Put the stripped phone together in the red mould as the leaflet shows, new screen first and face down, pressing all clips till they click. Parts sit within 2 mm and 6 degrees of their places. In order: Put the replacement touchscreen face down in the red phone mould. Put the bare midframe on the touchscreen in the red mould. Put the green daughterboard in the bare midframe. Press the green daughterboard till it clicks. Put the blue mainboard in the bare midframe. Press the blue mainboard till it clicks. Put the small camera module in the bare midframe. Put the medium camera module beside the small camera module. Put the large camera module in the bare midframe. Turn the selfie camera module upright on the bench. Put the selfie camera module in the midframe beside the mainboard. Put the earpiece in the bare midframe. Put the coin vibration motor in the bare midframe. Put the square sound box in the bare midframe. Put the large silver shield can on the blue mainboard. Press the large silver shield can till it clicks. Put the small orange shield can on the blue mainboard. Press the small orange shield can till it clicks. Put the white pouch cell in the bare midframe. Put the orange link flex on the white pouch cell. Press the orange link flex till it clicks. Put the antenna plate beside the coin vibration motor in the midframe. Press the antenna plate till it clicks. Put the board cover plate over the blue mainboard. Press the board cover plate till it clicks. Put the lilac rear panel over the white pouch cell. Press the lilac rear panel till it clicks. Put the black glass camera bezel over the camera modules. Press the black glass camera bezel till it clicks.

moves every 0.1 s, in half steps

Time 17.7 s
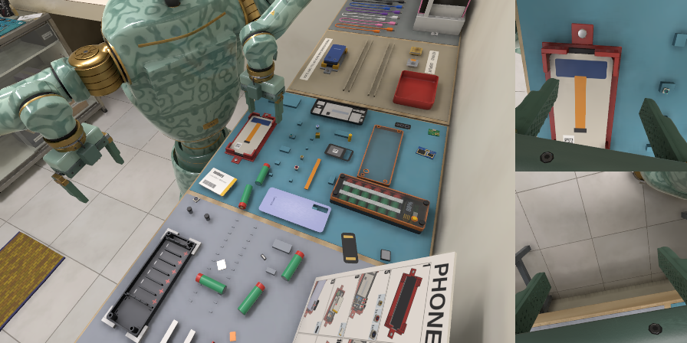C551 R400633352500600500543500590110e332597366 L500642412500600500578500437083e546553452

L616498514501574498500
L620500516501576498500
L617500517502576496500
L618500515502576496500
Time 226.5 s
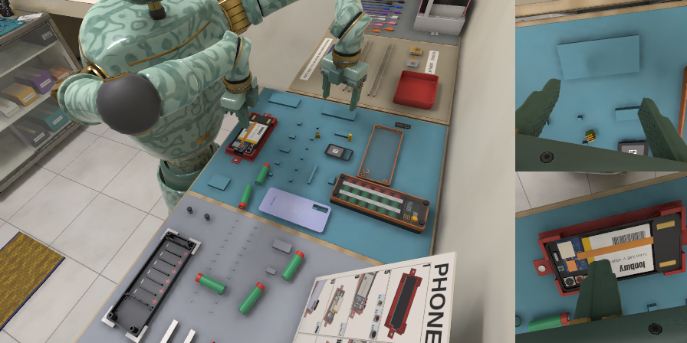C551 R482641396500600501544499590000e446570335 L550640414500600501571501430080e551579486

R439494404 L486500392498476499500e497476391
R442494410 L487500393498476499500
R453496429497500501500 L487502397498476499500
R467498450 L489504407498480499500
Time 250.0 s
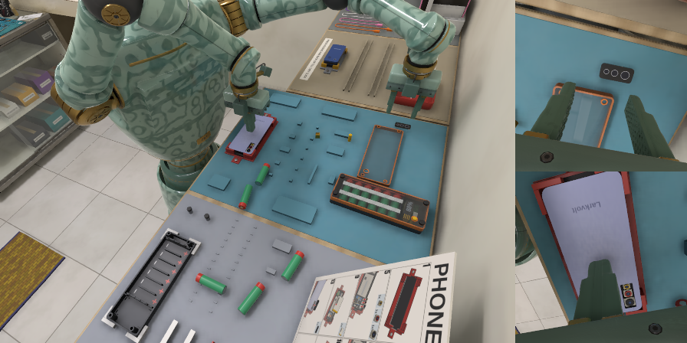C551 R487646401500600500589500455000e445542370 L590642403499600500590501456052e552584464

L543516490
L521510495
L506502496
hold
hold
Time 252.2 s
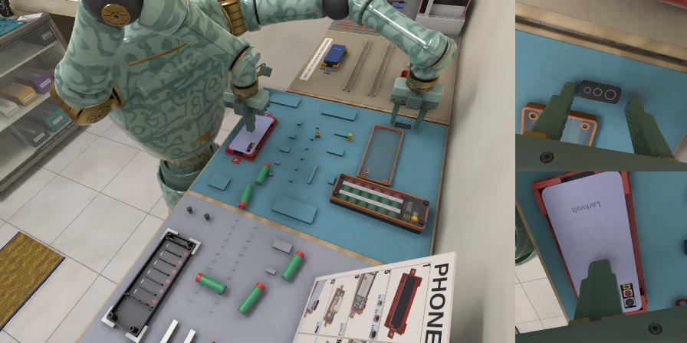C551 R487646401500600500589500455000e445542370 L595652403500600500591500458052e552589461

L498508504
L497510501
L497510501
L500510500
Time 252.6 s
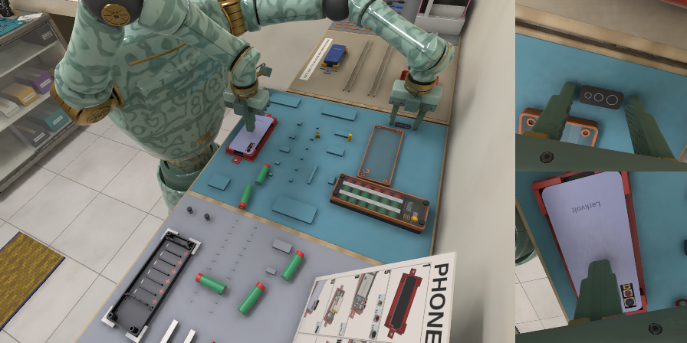C551 R487646401500600500589500455000e445542370 L595654404500600500591500458052e552590461

L500498500
hold
hold
hold
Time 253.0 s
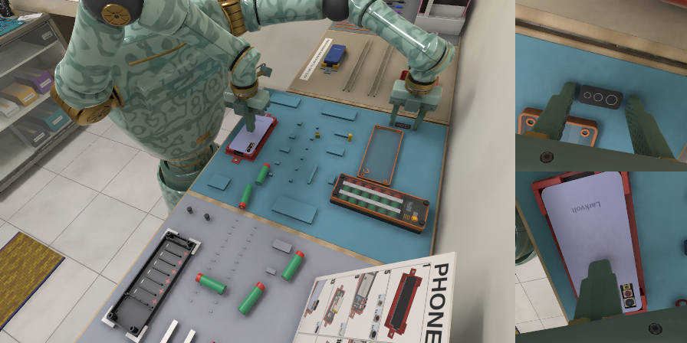C551 R487646401500600500589500455000e445542370 L595654404500600500591500458052e552590461

hold
hold
L497500501
L497500501500498500497
L497500501500498500496
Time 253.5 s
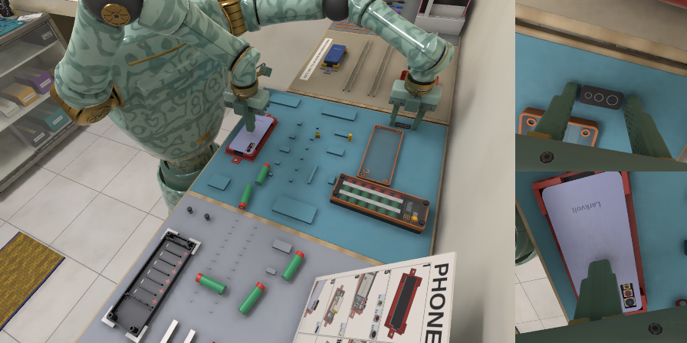C551 R487646401500600500589500455000e445541370 L595654404500600500591500459047e552590461

hold
L498500499500502500497
hold
L500500500500500500497
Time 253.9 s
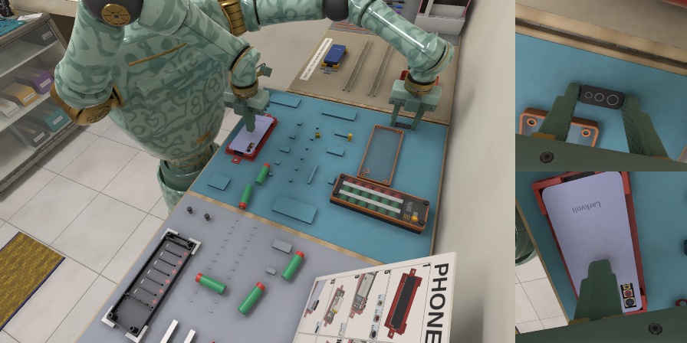C551 R487646401500600500589500455000e445542370 L595654404500600500591500458044e552590461

hold
L500500500500500500497
hold
hold
L499500502500500500496
L499500502500500500508
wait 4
R493484487500494500500 L498476499
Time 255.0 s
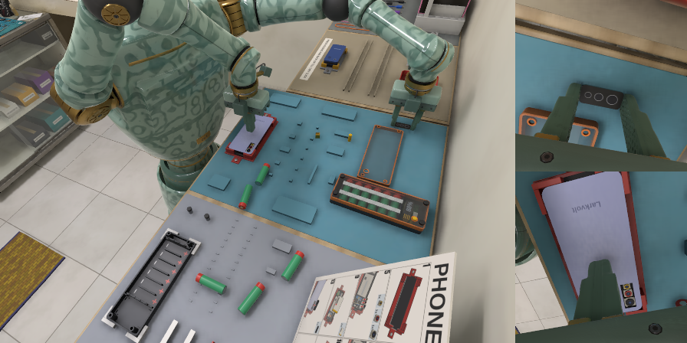C551 R487646401500600500589500455000e445542370 L595654404500600500591500458041e552590461

R486470470500488500500 L496452500
R471472443500476500500 L479438496500508500500
R460486419498466499500 L458446494500516500500
R456494406500460500500 L429466489500530500500
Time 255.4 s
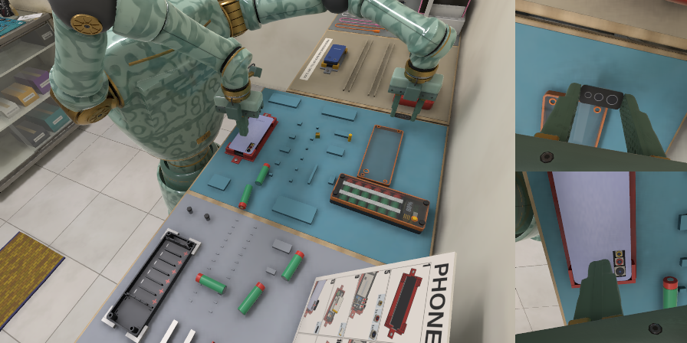C551 R482641390501600500596499470000e437540358 L591644403500600500588500453041e552585464

R453494402500458500500e434526388 L404486485500540500500
R451494401498458499500e426538386 L389496484501546503500
R451496399498458499500e418554389 L385498484501548503500
R452496400498458499500e408564395 L385498484499548502500
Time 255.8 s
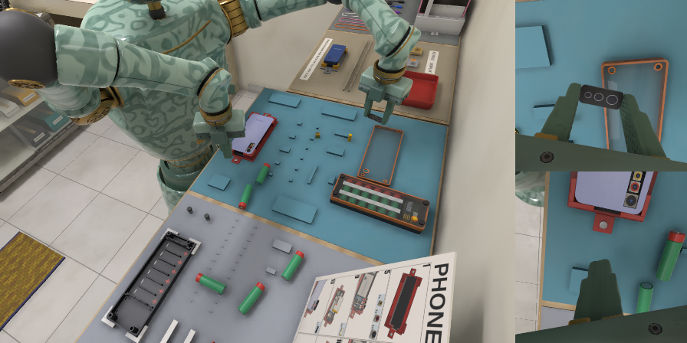C551 R473641372501600500600499497000e421547334 L572642400500600500573500431041e552582470

R452496400497458501500e404568411 L386500482499548502500
R455496403497460501500 L384498481501548503500e496486487
R457496408497462501500e411558450 L383498483501548503500
R465496428497470501500e430554462 L385498484501548503500
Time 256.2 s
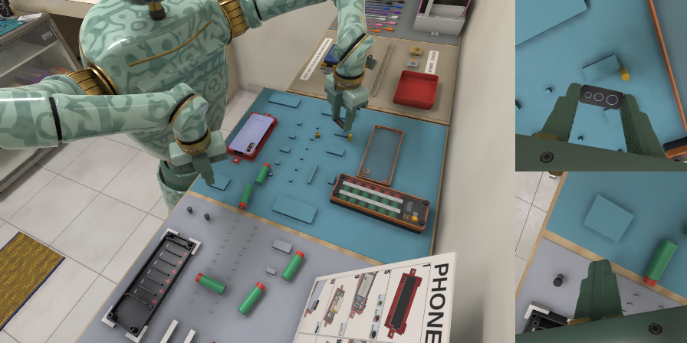C551 R463640352501600501596499527000e401561319 L548642397501600500545500411041e551579468

R474496449497478501500 L383500483499548502500
R488498471 L385500484499548502500
R496500491499496502500 L385500484499548502500
L386500482501548503500
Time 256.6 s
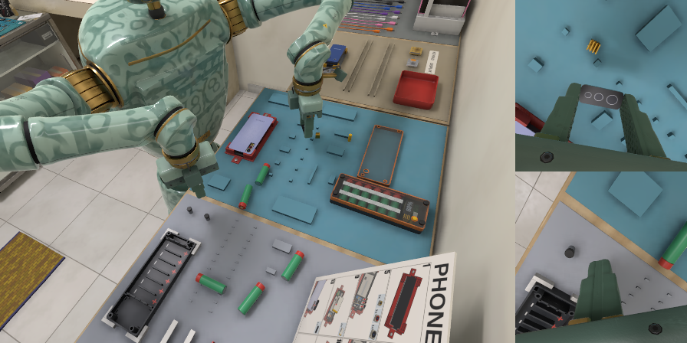C551 R458640342500600500592500540000e394566316 L521642394500600500507500400041e549578459

L383500483502548501500
L383498483499548502500
L387500485499546502500
L403506487499540502500
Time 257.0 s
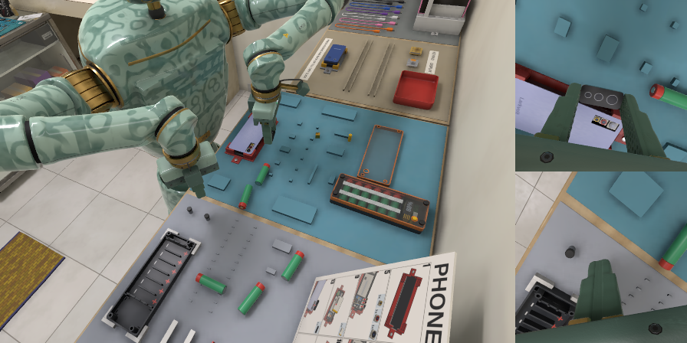C551 R458640342500600500592500540000e394566316 L500642391500600500477500403041e544577444

L422512490499532502500
L452520493499520502500
L477526497499510502500
L491518500
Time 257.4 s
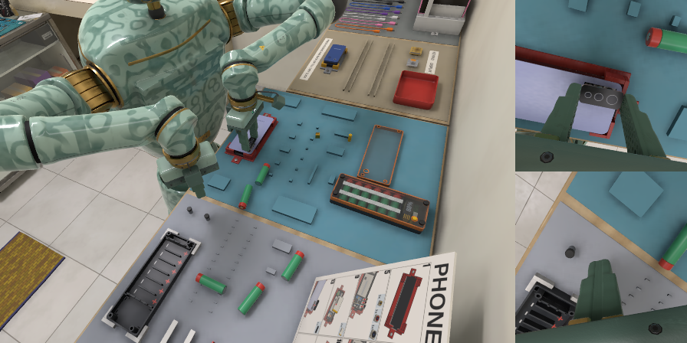C551 R458640342500600500592500540000e394566316 L487645389500600500457500410041e540580435

L497506501
hold
hold
L498506504499500497500
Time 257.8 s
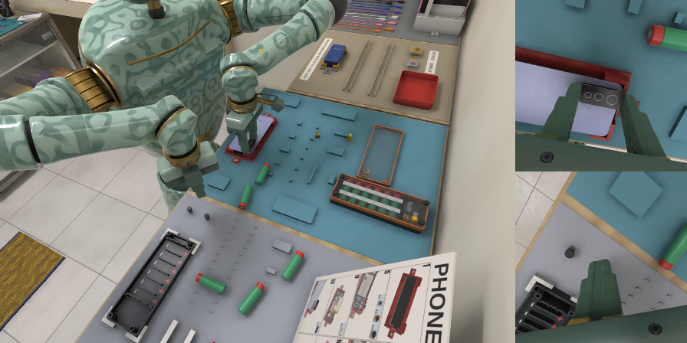C551 R458640342500600500592500540000e394566316 L486647389500600500457500410041e540580435

L497512505499502497500
L497512505
L500508504
L501504503
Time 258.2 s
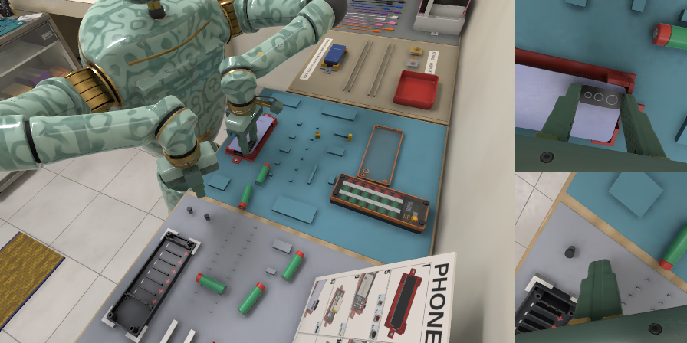C551 R458640342500600500592500540000e394566316 L486650389501600500456500410041e540582435

L499502502500500500510
L498500499500500500504
hold
hold
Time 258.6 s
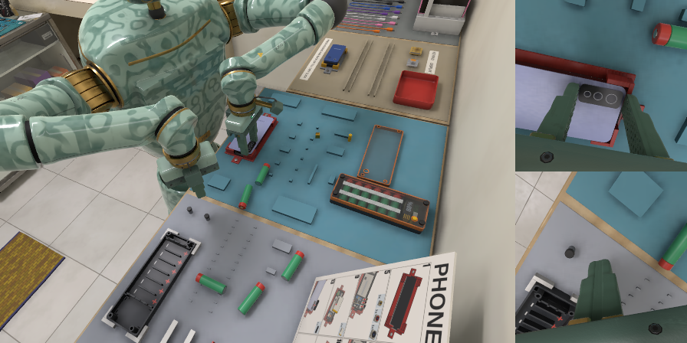C551 R458640342500600500592500540000e394566316 L486650389501600500456500410045e540582434

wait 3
L501490503
L501484503502498501460
L501488503501498503460
L500496500500500500460
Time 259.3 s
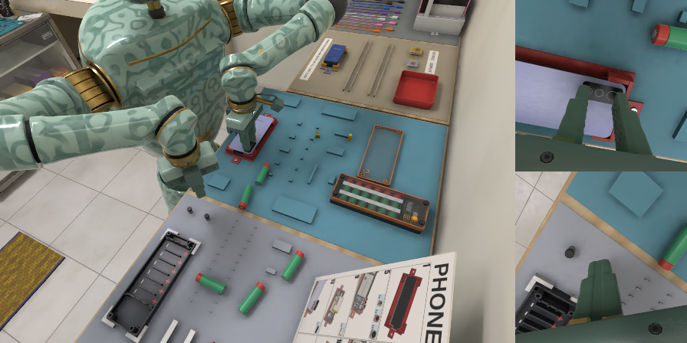C551 R458640343500600500592500540000e394566316 L486648389500600500457500410025e540581435

hold
hold
L499504502
L499510502
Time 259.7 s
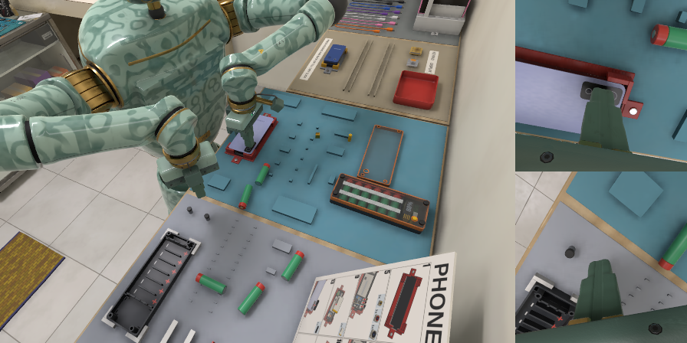C551 R458640342500600500592500540000e394566316 L486648389500600500457500410000e540581435

L499514502
L500512500
L500512500
L500516500
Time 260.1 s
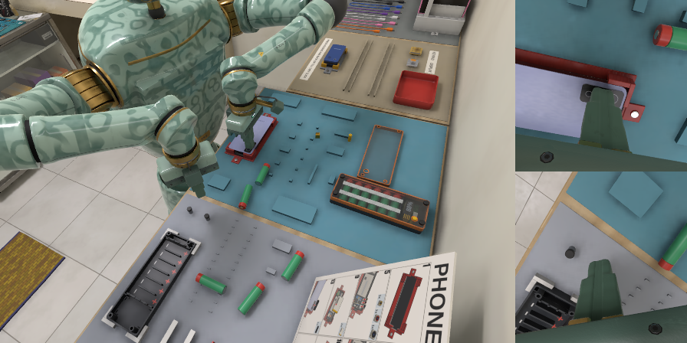C551 R458640343500600500592500540000e394566316 L486650389500600500457500410000e540582435

hold
hold
hold
R501498498500500500540 L499512502
L500508500
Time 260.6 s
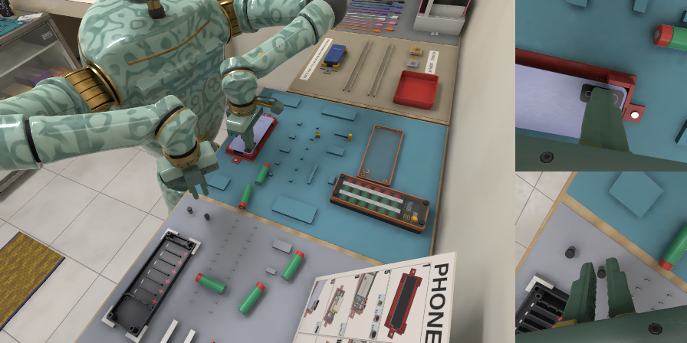C551 R458640342500600500592500540028e394566316 L486650389500600500457500410000e540582435

L500504500
L500500500
L500494500
R499500502 L499484502
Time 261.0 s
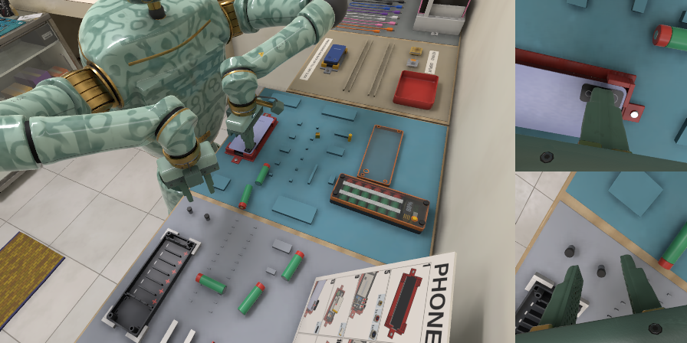C551 R458640342500600500592500540040e394566316 L486649389500600500457500410000e540582435

L495462506
L487444512500500500540
L472430524500500500540
L460428536500500500540
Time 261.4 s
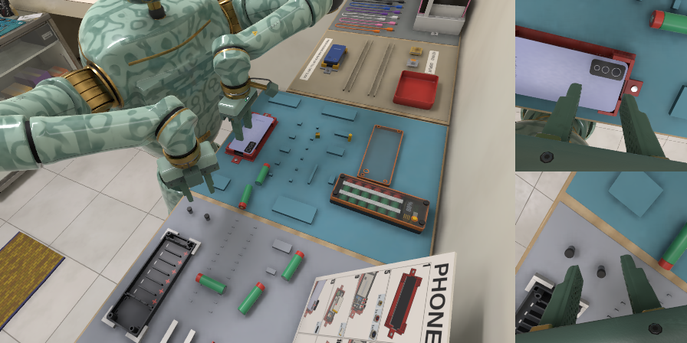C551 R458640342500600500592500540040e394566316 L482637393500600500457500410054e538573437

L459440537500500500520
L468456528
L483476516
hold
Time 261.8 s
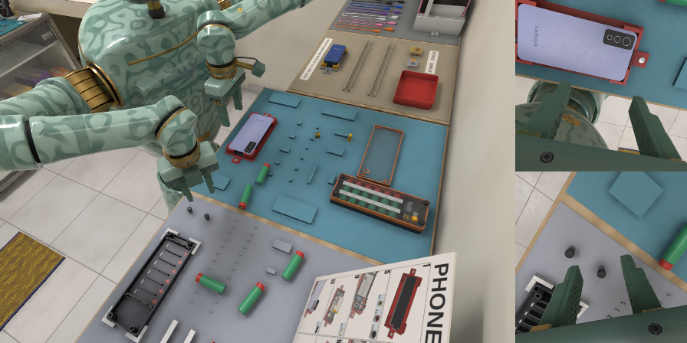C551 R458640342500600500592500540040e394566316 L477629398500600500457500410060e535564438

hold
hold
hold
hold
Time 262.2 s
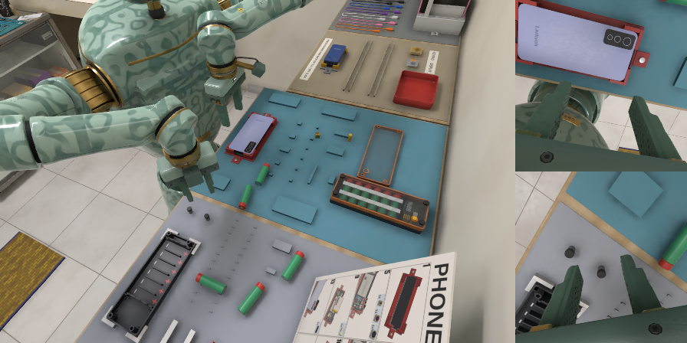C551 R458640342500600500592500540040e394566316 L477629398500600500457500410060e535564438

hold
hold
hold
hold
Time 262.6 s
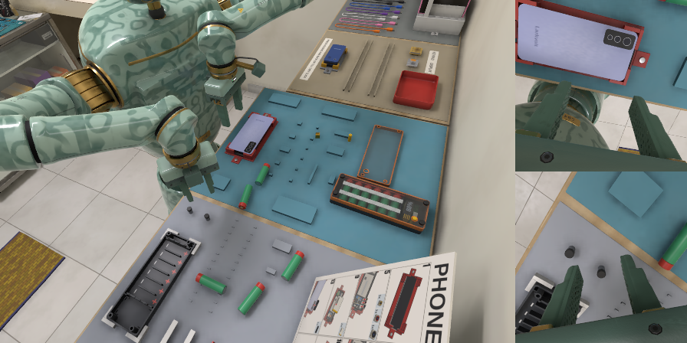C551 R458640342500600500592500540040e394566316 L477629398500600500457500410060e535564438

done
